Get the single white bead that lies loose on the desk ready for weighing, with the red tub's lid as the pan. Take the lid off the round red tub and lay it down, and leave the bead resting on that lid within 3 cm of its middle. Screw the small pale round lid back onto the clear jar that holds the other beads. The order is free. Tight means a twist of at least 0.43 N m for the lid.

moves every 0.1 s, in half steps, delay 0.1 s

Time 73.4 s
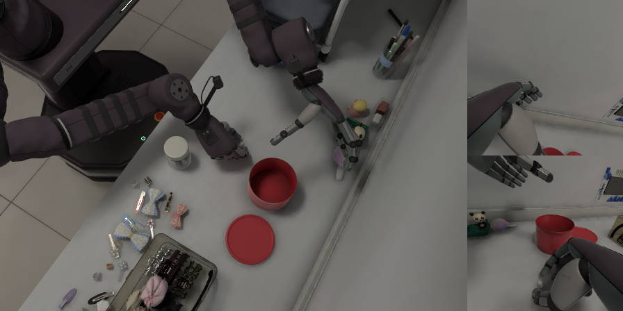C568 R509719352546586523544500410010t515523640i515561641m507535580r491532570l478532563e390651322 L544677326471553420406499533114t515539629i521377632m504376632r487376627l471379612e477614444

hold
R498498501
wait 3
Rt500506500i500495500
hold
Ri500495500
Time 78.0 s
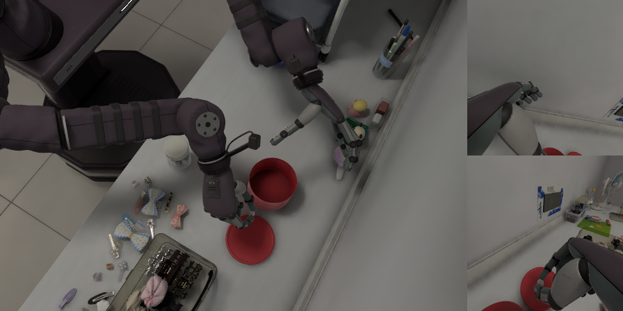C568 R513696298550586489477500403000t515530639i514554640m507536571r491534562l478534556e397639326 L545677326472553420406499533114t515539629i521377632m504376632r487376627l471379612e477614444

R500582479
R500566496
R498550501
R498538501
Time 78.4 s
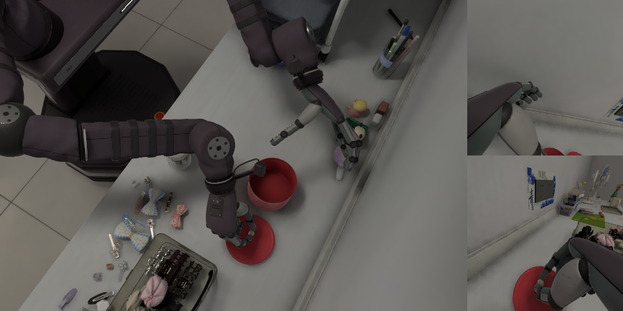C568 R514710292548586484468501405000t515530639i514554640m507536571r491534562l478534556e402648327 L545677326472553420406499533114t515539629i521377632m504376632r487376627l471379612e477614444

R498530501
R499520503
hold
hold
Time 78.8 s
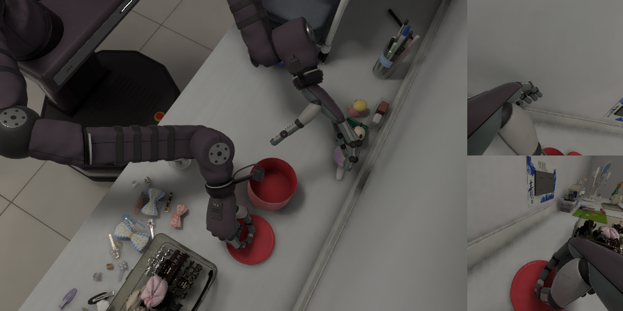C568 R514716291548586484468500405000t515530639i514554640m507536571r491534562l478534556e402651327 L545677326471553420406499533114t515539629i521377632m504376632r487376627l471379612e477614444

hold
Rt500505499i501495499l500500499
Rt500502500i500498500
Rt500499500i500501500l500500501
